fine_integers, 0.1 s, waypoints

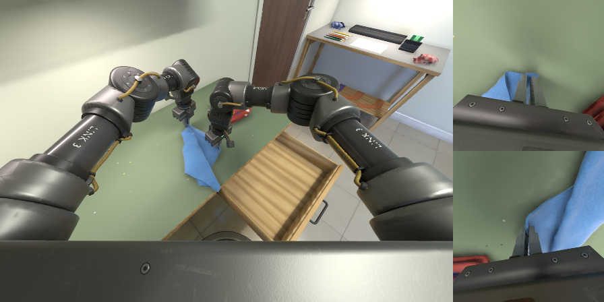R 556 45 823, 12 13 -98, -70 72 0, 5. L 703 212 823, 10 15 -98, 83 -55 0, 9. Base. Head 0 54. Camera 123 0 1381, 58 0 -81, 0 -100 0
55581,4472,82324,-11207,27583,1063,502,70315,21243,82306,-26853,-14439,-2368,886,0,0,0,12,9509

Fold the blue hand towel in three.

55490,4406,82236,-11271,27593,972,352,70433,21248,82181,-26879,-14447,-2344,746,1,0,5,191,9404
